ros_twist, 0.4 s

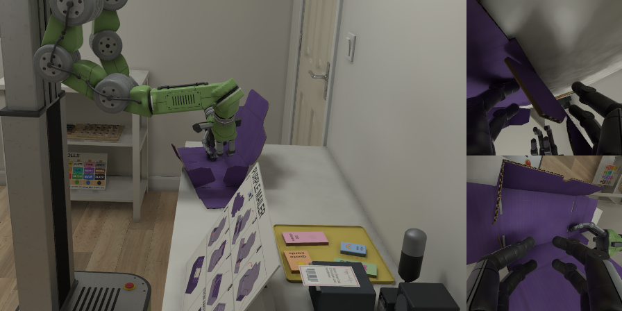R 466 -72 121, -5 58 -81, -33 76 56, 23, tips 19 -20 147, 18 19 147, -18 19 147, -18 -19 147. L 481 125 40, 29 -77 -57, 93 10 34, 70, tips 19 45 146, 18 -41 144, -18 -45 146, -18 45 147. Base. Camera 473 -1681 689, 2 94 -34, 100 0 5

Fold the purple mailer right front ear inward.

right_twist: {linear: {x: 0.020, y: -0.051, z: 0.013}, angular: {x: -0.58, y: -0.01, z: -0.07}}
right_gripper: {position: 0.041}
right_thumb: {thumb_x: 0.000, thumb_y: -0.009, thumb_z: 0.000}
right_index: {index_x: 0.000, index_y: 0.007, index_z: 0.000}
right_middle: {middle_x: 0.000, middle_y: 0.010, middle_z: 0.001}
right_ring: {ring_x: 0.000, ring_y: -0.007, ring_z: 0.000}
left_twist: {linear: {x: 0.000, y: 0.000, z: 0.000}, angular: {x: 0.00, y: 0.00, z: 0.00}}
left_gripper: {position: 0.112}
left_thumb: {thumb_x: 0.000, thumb_y: 0.000, thumb_z: 0.000}
left_index: {index_x: 0.000, index_y: 0.004, index_z: 0.001}
left_middle: {middle_x: 0.000, middle_y: 0.000, middle_z: 0.000}
left_ring: {ring_x: 0.000, ring_y: 0.000, ring_z: 0.000}
cmd_vel: {linear: {x: 0.000, y: 0.000}, angular: {z: 0.000}}
